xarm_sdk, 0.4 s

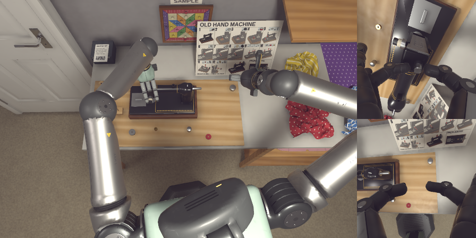R 542 -271 377, 57 0 -82, -13 -99 -9, 28, tips 0 -24 129, 23 99 133, 0 22 131, -23 101 131. L 663 107 224, -3 0 -100, 100 9 -3, 20, tips 0 21 128, 23 -84 142, 0 -17 130, -23 -86 142. Base. Camera 119 55 1199, 34 -5 -94, -18 -98 -1
right.set_servo_cartesian([541.7, -270.5, 376.8, -173.9, -34.0, -11.2])
right.set_gripper_position(190)
right.move_thumb(0.0, -23.8, 128.7)
right.move_index(23.0, 98.7, 132.6)
right.move_middle(0.0, 22.1, 131.1)
right.move_ring(-23.0, 100.7, 130.9)
left.set_servo_cartesian([662.6, 107.4, 223.7, -178.2, -0.3, 95.0])
left.set_gripper_position(136)
left.move_thumb(0.0, 20.6, 128.5)
left.move_index(23.0, -84.1, 142.2)
left.move_middle(0.0, -17.2, 130.3)
left.move_ring(-23.0, -85.9, 141.5)
base.move(0.0, 0.0, 0.0)

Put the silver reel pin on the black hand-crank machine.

right.set_servo_cartesian([541.6, -270.7, 376.8, -174.0, -34.0, -11.2])
right.move_thumb(0.0, -23.6, 128.8)
right.move_index(23.0, 102.9, 128.6)
right.move_middle(0.0, 21.3, 131.1)
right.move_ring(-23.0, 103.1, 128.6)
left.set_servo_cartesian([662.4, 107.5, 225.3, -178.2, -0.2, 95.0])
left.set_gripper_position(140)
left.move_thumb(0.0, 19.9, 128.5)
left.move_index(23.0, -99.9, 131.8)
left.move_middle(0.0, -18.2, 130.4)
left.move_ring(-23.0, -102.3, 130.0)
